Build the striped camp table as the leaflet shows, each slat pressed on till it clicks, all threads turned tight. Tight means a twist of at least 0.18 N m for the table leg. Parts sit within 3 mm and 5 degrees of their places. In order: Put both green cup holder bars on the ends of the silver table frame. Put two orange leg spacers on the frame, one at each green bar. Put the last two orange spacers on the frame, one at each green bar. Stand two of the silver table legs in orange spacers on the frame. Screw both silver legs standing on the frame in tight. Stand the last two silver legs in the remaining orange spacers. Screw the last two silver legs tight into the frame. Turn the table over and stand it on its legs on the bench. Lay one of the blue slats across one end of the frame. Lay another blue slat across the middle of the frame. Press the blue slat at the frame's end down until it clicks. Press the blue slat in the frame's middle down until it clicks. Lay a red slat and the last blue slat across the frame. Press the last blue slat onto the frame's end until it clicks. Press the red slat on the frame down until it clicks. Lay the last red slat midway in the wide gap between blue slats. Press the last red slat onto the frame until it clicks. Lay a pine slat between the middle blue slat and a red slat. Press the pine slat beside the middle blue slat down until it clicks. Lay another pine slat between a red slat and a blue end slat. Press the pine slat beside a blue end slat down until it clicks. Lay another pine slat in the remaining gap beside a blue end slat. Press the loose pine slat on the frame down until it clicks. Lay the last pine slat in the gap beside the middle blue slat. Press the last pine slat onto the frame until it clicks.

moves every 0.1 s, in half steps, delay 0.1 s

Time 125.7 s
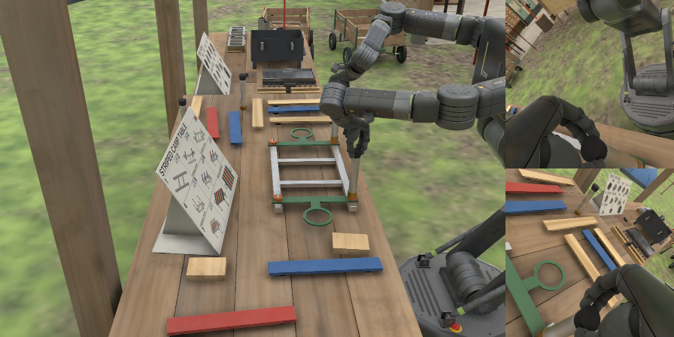C530 R571679675499600501454499589021t515529624i523565625m505566625r490542556l478542551e624617719 L571680581501600501429501430021t515471624i523434626m506436625r490458556l478458551e622626540

L503496499
Rt501521493i499490497m500489496 Lt501480493i499512496m500510496r500499500
R502498501500494500500t500506498i500497499m500497499 L503496499500494500500t500494499i500504499m500503499r500499500
R502498501500486500500t500499500i500501500m500501500 L503496499500484500500t500501500i500499500m500499500r500501500
R503496502500470500500t500499500i500502500 L504496498499470502500t500501500i499499500m500499500r500501500
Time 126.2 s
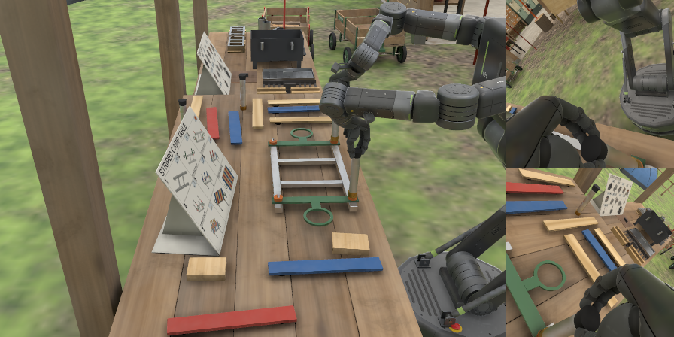C530 R571680675500600501452499588022t515528624i523565625m505566625r490543556l478542551e624617719 L571680581501600500430501429022t515471624i524434626m506436625r490457556l478458551e622626540

R503496502500452500500t500499500i500502500m500502500e520486537 L504496498499454502500t501501500i499498500m500499500e522496453
R503498502498424499500t499499500i500503500m500503500 L505498499499424502500t501502500i499498500m500499500
R505498503498402499500t499496500i500504500m500504500r500499502l500499501 L505498499499400502500t501505500i500496500m500496500r500500502l500501501e559492409
R505498503498394499500i500503500m501503500r500499504l500499504 L504496500499394502500t500504500m500496499r500499504l500501503
